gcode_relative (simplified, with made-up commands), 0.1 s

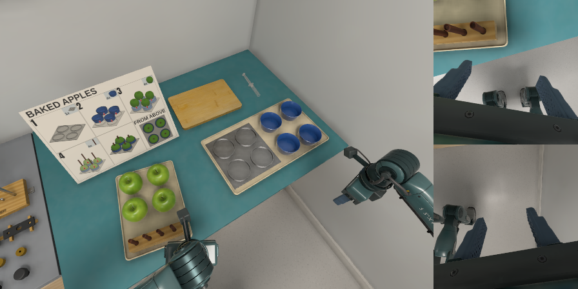R 417 -495 143, 1 0 -100, 27 -96 0, 60. L 463 -13 141, 24 -1 -97, -35 -93 -8, 96. Base. Camera 393 -42 774, 46 -21 -86, -39 -92 2

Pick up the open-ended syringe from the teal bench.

T1 G91 G1 X1.5 Y-10.5 Z-1.5 A-0.2 B0.3 C-10.3 S59.9
T2 G91 G1 X1.3 Y0.7 Z1.4 A-1.5 B-0.3 C5.0 S96.0
